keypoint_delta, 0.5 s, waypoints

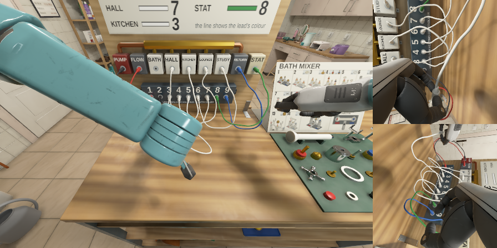R 291 200 277, 23 74 63, -94 0 35, 12, tips 18 28 107, 17 66 108, 6 43 74. L -99 273 270, -64 72 27, -35 4 -94, 3, tips 17 -34 106, 18 -58 108, 6 -45 63. Base. Head 0 41. Camera 412, 0 66 75, 100 0 0

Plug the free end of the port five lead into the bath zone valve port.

R500500500504500498496500501t500500500i500500500m500500500 L461434513536503563545502547t503479487i504520486m500500500
